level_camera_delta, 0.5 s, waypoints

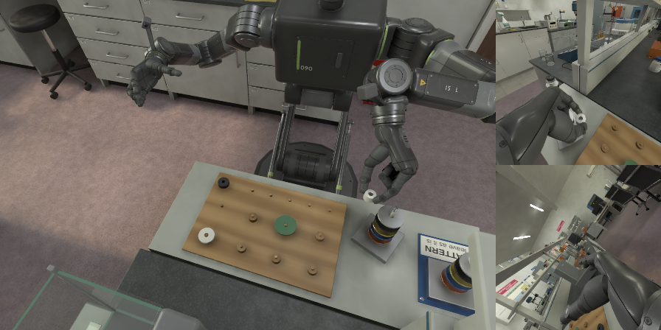R -252 469 643, 64 -15 -75, -76 -2 -65, 96, tips 15 -12 123, 21 106 124, 4 106 125, -13 107 122, -28 104 102. L 220 532 338, -44 82 -38, -63 2 78, 7, tips 15 -31 124, 16 -62 125, 7 -45 63, -10 -43 56, -22 -42 51. Base. Camera 1513, -4 78 62, 100 5 0

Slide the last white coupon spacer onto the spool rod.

R501500500 L557509484500488500493t500491497i501509497m500500500r500501500l501500500 B500500500
